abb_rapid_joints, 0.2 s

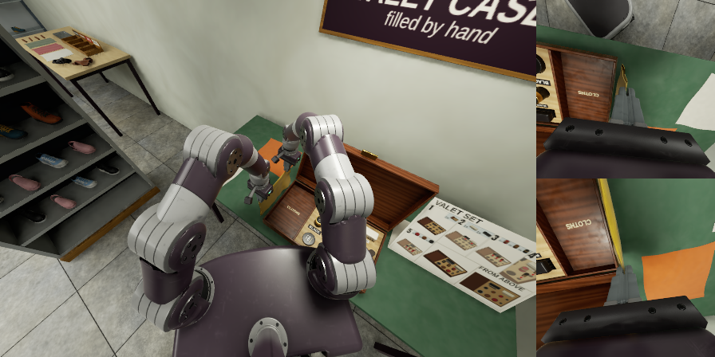R joints -1 43 25 69 0 43 46, 541 -183 978, 0 0 -100, 71 70 1, 2. L joints -34 32 25 95 0 28 -11, 392 -35 977, 1 0 -100, 71 71 1, 2. Torso joints 807. Base. Head -8 55. Camera 12 -15 1672, 57 -8 -82, -14 -99 0
T_ROB_R: MoveAbsJ [-1.0,43.1,24.5,68.9,0.0,43.2,46.2], vmax, fine, tool0;
T_ROB_R: g_MoveTo 2.3;
T_ROB_L: MoveAbsJ [-33.8,32.2,24.9,94.5,-0.2,27.7,-11.1], vmax, fine, tool0;
T_ROB_L: g_MoveTo 2.3;
Set_torso [807.3];
Set_base [0.0,0.0,0.0];
Set_head [-8.1,55.0];

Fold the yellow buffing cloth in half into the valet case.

T_ROB_R: MoveAbsJ [-1.4,43.8,24.2,68.2,-0.2,43.6,46.7], vmax, fine, tool0;
T_ROB_R: g_MoveTo 0.5;
T_ROB_L: MoveAbsJ [-33.2,32.4,24.9,94.3,0.2,27.7,-12.0], vmax, fine, tool0;
T_ROB_L: g_MoveTo 0.0;
Set_base [-21.3,-29.3,0.0];
